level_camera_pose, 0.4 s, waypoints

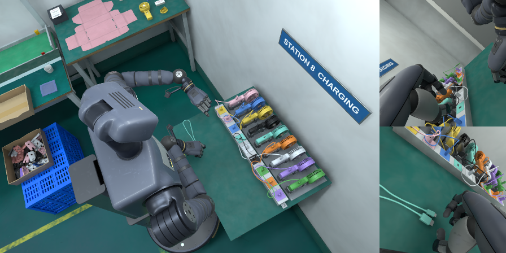R -130 1188 452, 2 100 -8, 97 0 23, 12, tips 17 28 106, 17 66 108, 6 44 74, -10 40 66, -21 39 60. L -60 1036 597, 46 82 -35, -39 54 74, 7, tips 15 -31 125, 16 -63 126, 6 -43 74, -10 -40 66, -22 -39 60. Base. Camera 1224, -12 88 45, 99 14 0
R468797363502600492597500523012t500500500i500500500m500500500r500500500l500500500 L485759399546582465461554574007t500500500i500500500m500500500r500500500l500500500 B500500500

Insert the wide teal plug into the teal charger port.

R470807361500600498597500522012
